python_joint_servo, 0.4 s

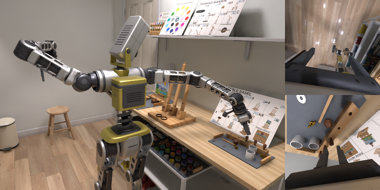R joints 92 117 104 61 -77 -58 -50, -448 -575 99, -31 -31 -90, 70 -71 0, 27. L joints -21 126 35 106 125 -89 33, 382 315 329, 0 0 -100, 0 -100 0, 110. Torso joints 469. Base. Camera -976 495 612, 80 -52 -29, -53 -85 3
right.servo_j([1.603, 2.050, 1.813, 1.057, -1.337, -1.007, -0.874])
right.gripper.move(0.027)
left.servo_j([-0.361, 2.198, 0.609, 1.842, 2.174, -1.562, 0.572])
left.gripper.move(0.110)
torso.move(0.469)
base.move(0.000, 0.000, 0.000)

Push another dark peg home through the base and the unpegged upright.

right.servo_j([1.651, 2.073, 1.814, 1.022, -1.342, -0.961, -0.877])
